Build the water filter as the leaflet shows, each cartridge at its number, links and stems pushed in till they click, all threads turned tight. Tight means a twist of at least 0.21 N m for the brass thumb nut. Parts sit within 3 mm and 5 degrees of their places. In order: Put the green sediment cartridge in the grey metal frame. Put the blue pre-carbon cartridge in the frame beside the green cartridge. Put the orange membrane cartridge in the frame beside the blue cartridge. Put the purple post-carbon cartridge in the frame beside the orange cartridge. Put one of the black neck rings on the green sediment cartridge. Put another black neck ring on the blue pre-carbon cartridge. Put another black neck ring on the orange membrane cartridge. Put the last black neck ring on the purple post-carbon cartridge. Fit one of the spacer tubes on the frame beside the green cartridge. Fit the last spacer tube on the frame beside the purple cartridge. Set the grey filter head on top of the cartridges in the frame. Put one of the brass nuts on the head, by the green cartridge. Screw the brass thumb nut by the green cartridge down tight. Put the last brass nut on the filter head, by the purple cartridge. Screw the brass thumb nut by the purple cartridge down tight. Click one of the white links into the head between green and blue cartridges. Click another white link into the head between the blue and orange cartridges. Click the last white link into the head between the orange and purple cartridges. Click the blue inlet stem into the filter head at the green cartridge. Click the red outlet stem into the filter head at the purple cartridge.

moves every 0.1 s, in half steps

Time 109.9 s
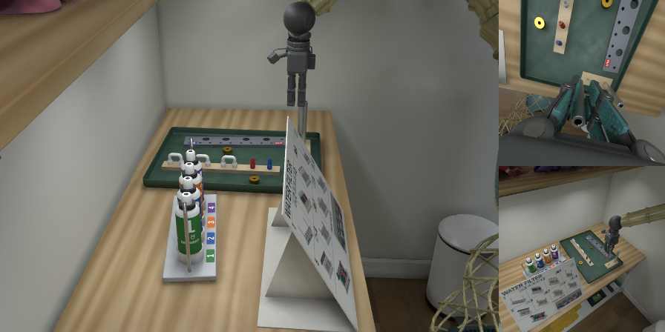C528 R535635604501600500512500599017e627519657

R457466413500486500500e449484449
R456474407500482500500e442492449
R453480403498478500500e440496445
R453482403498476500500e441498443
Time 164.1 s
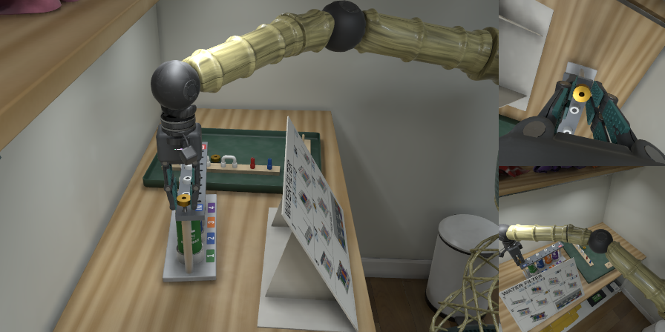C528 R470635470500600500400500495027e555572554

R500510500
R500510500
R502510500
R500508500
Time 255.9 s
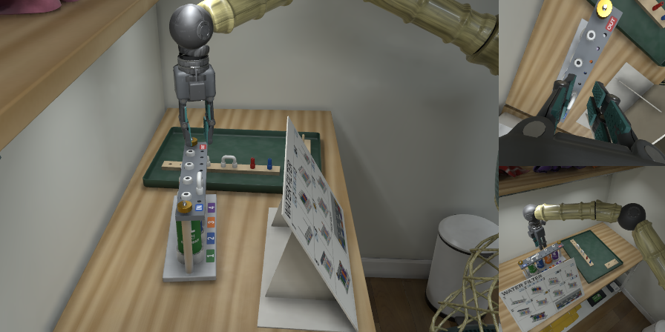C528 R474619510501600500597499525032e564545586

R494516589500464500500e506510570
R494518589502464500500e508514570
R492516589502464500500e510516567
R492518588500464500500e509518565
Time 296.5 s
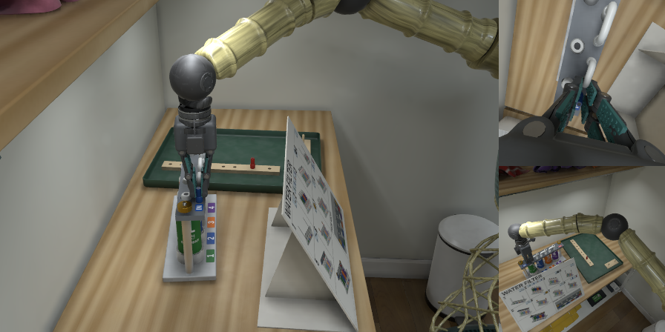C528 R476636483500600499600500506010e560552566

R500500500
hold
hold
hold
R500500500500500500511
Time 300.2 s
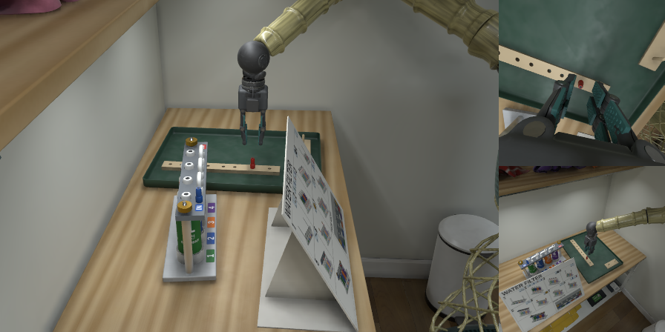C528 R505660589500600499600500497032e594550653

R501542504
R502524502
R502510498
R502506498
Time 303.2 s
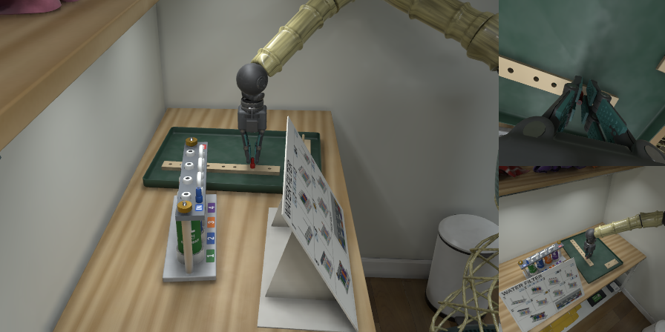C528 R505673590501600500600499497010e589556651

R499450496
R496434491e515478503
R488422480e511474496
R479418470e500470482
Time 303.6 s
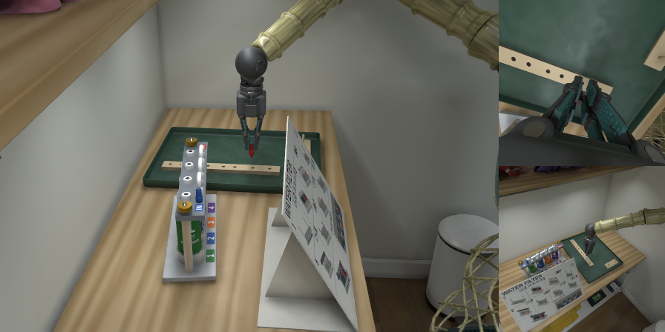C528 R503660588501600500600499497010e591551651

R472420453500502500500e489466466
R463422440500504500500e478468452
R457430431500504500500e469474441
R452434424500504500500e464478434
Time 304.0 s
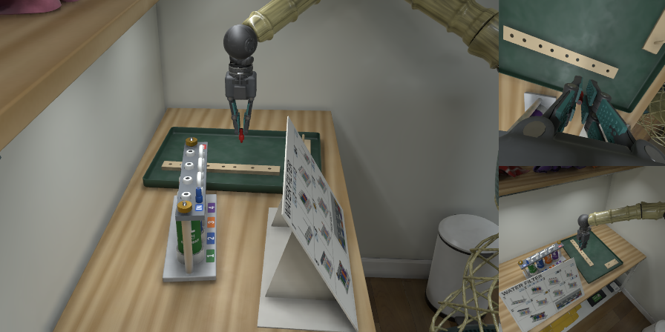C528 R496643576501600500600499495010e587544642

R449444423500506500500e461482428
R447448419500506500500e460486425
R448452415500504502500e459490421
R448452415500504502500e463492420
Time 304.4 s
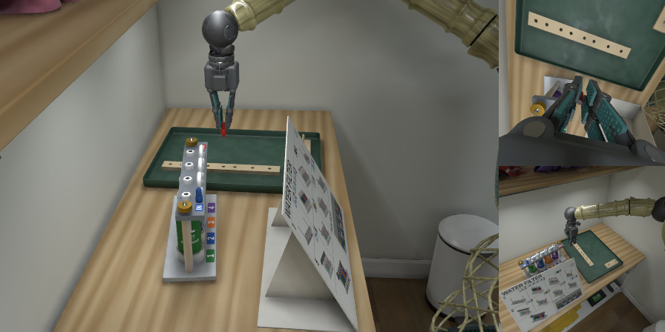C528 R484632559502600500600498491010e578541625

R449456423500504502500e466496423
R455466430500504500500e469502429
R464492446
R476516464
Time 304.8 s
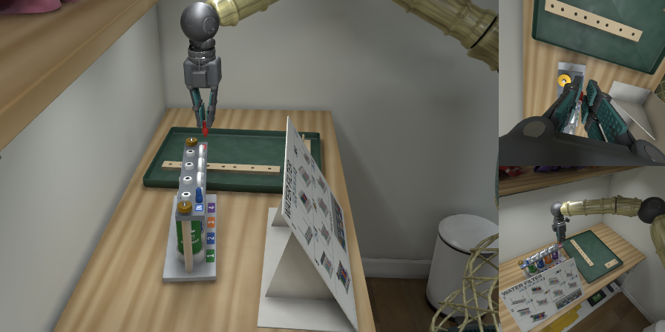C528 R475625544502600500599498489010e571542610

R489526484498500502500
R499524496
R502514502
R500506500
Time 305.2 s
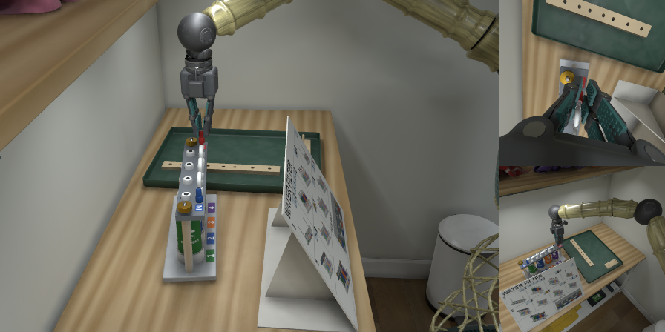C528 R473630542501600500599499489010e570544608

R500502498
hold
hold
hold
R500500500
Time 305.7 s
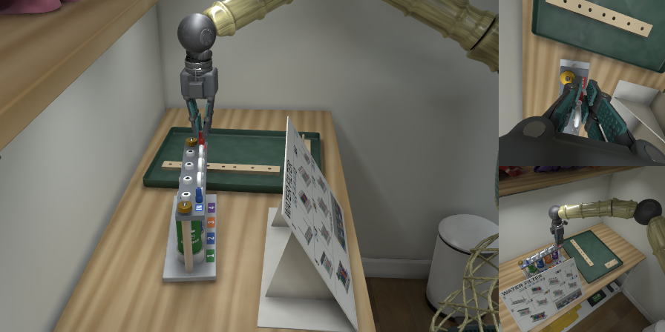C528 R473631542501600499599499489010e569544608

hold
R500500502
hold
R500500500
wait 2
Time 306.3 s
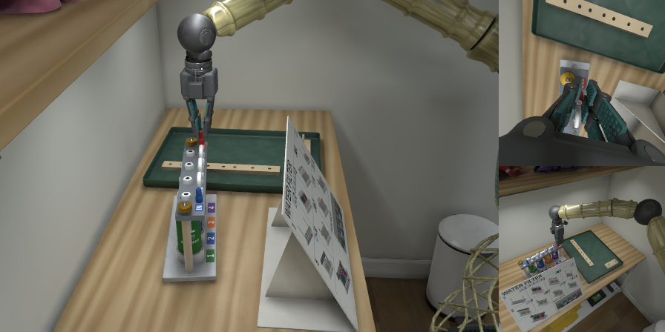C528 R473631542501600499599499489010e569544608

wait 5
R502500498
R503500493
R502500489
R501502487
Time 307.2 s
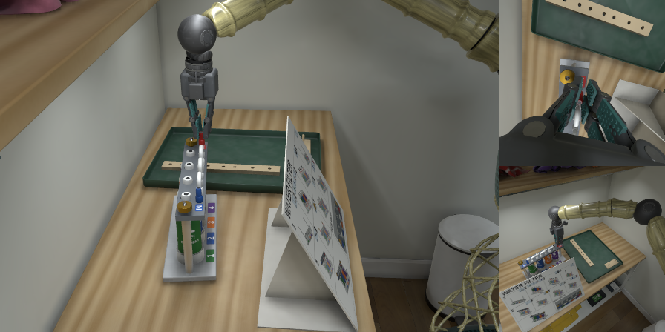C528 R473631541501600500599499489010e569544607

R502506491
R502508498e497510505
R502510500
R500512500
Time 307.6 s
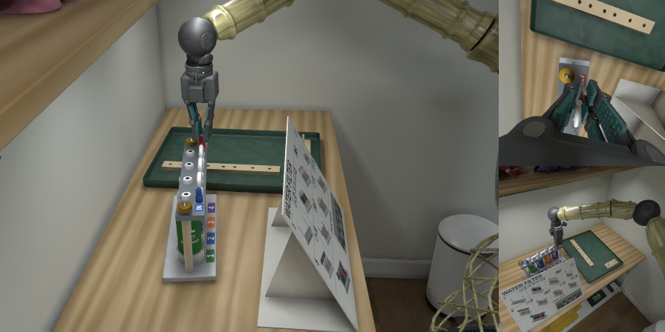C528 R474632540501600500599499489010e569545607

R500512498
R502508498
R502504500
hold
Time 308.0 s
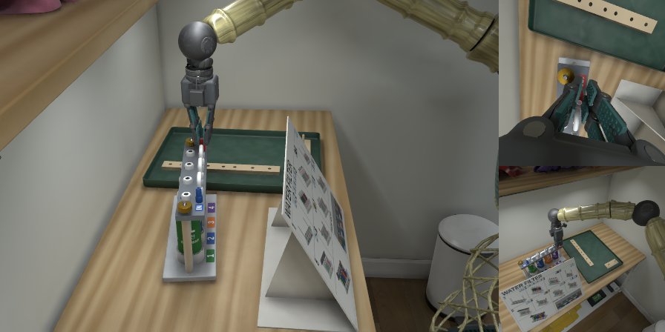C528 R474635540501600500599499489010e568546607

hold
hold
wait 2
R500504500
R500508500
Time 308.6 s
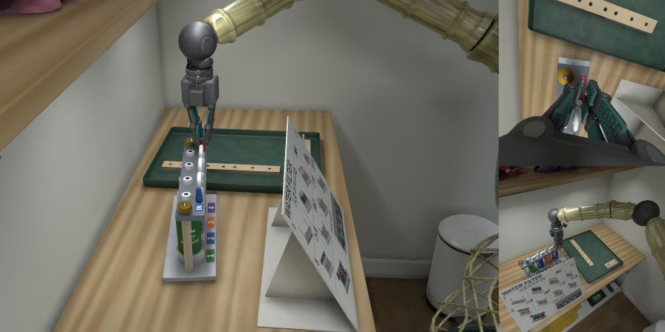C528 R474635540501600500599499489010e568546607

R500512500
R500516500
R500520498
R500524498
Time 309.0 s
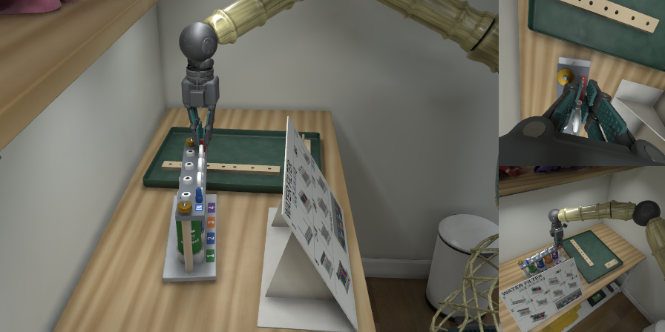C528 R474635540500600499599500489010e568546607

R500528500
R500532500
R500538500
R500542500
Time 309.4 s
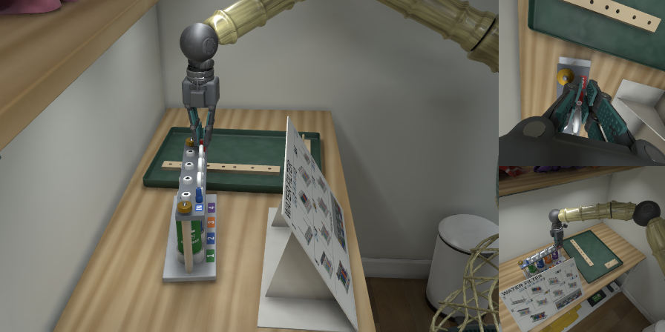C528 R474636540500600498599500489011e568546607

R500542500
R498500498502500500500
hold
hold
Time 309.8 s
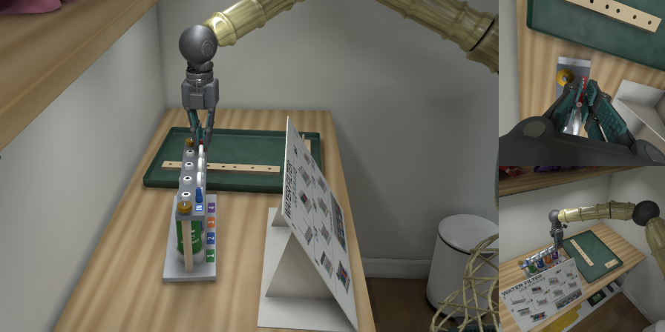C528 R474637540501600499599499489010e568546607

hold
hold
hold
R500494500502500500500
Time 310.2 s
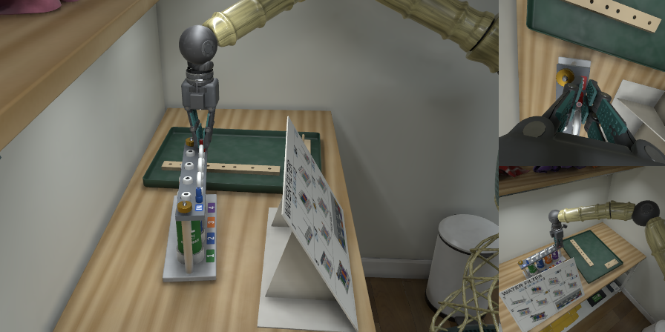C528 R474637540500600499599499489010e568546607

R500490500
hold
hold
R502498500
hold
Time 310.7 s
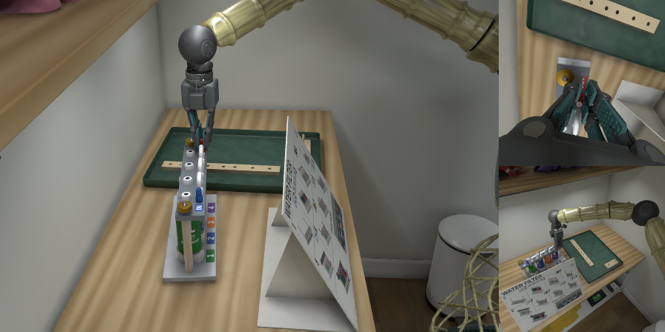C528 R474637540501600500599499489010e568545606

hold
hold
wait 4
R500500500500500500511
hold
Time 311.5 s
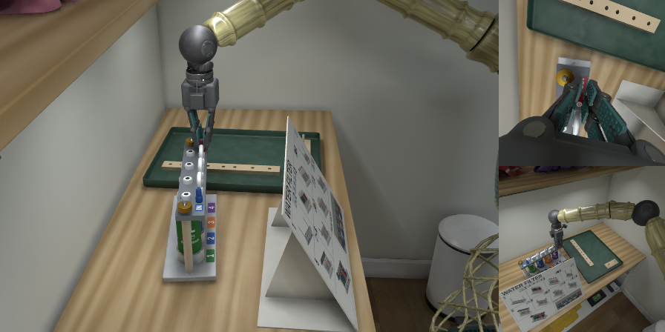C528 R474637540501600499599499489013e568545606

R500500500
hold
R500500500
R502486500
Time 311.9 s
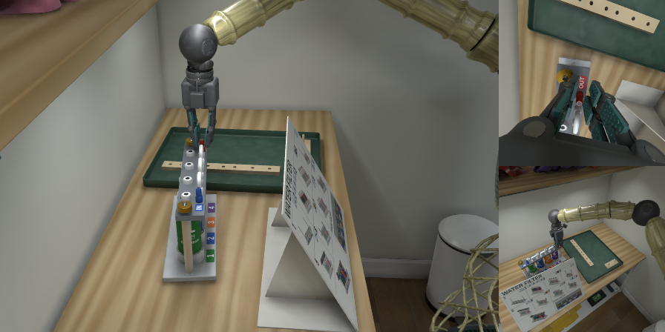C528 R474636540500600500599500489021e569545606

R502466500
R510446498
R524436495e521468512
R552438493e532458526
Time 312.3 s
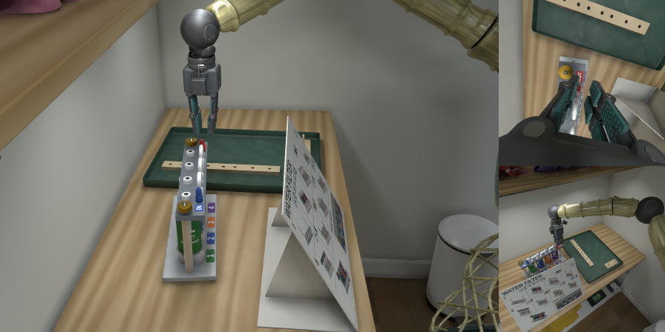C528 R476626540500600499599500489022e572540607

R572446493e544448534
R580456492e546450533
R574468491500500500500e539462531
R554482493e527474521
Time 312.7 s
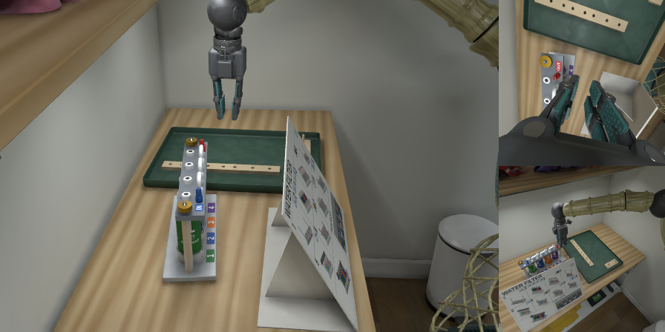C528 R492616538499600499599501489022e581530614

R534492497e517484511
R516498499e507494505
Re500502502
hold
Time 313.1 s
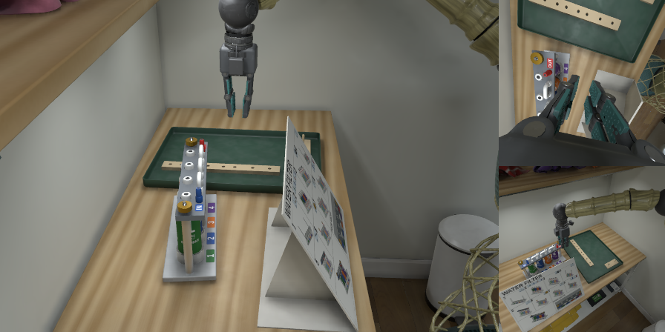C528 R496615538500600499599500489022e583528616

hold
hold
hold
hold
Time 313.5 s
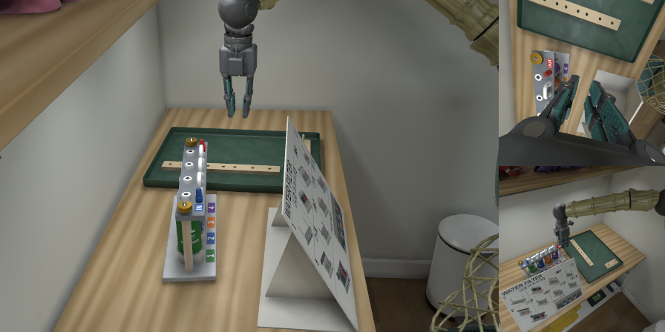C528 R496615538500600499599500489022e583528616

hold
hold
hold
hold
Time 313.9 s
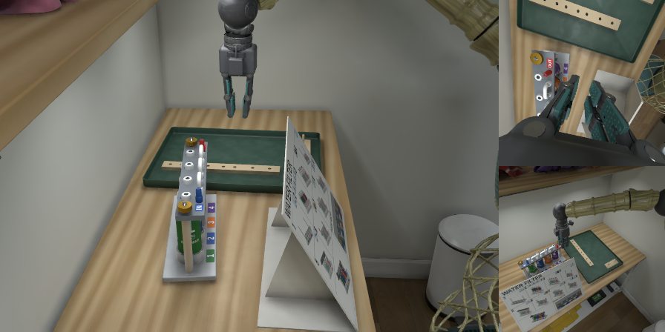C528 R496615538500600499599500489022e583528616

done
